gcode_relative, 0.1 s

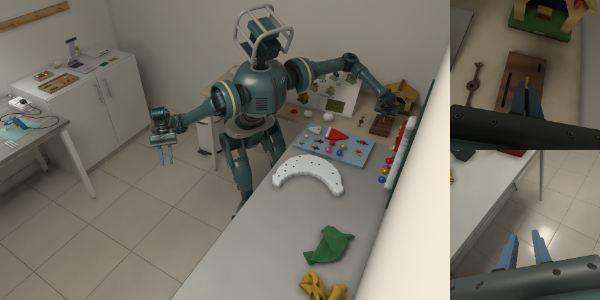R 166 -572 228, 63 -22 -74, -34 -94 0, 25. L 295 652 80, -29 52 -80, 88 48 0, 4. Base. Camera 1233 -809 1148, -69 34 -64, 48 87 -6

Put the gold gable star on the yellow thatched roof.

T2 G91 G1 X-1.4 Y3.9 Z6.1 A0.2 B-0.4 C-2.5 S0.3
